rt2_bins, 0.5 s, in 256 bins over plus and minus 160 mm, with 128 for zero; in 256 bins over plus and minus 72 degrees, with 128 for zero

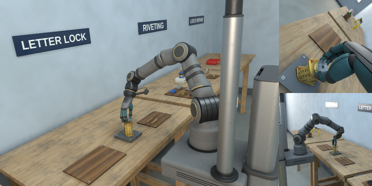R 461 8 103, 0 0 -100, -4 100 0, 23, tips 13 21 105, 20 57 105, 5 57 105. Base. Camera -214 835 595, 55 -77 -32, -83 -56 -7

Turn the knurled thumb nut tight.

0 128 128 128 128 128 31 230 128 131 127 128 127 128 128 127 128 128 128 128
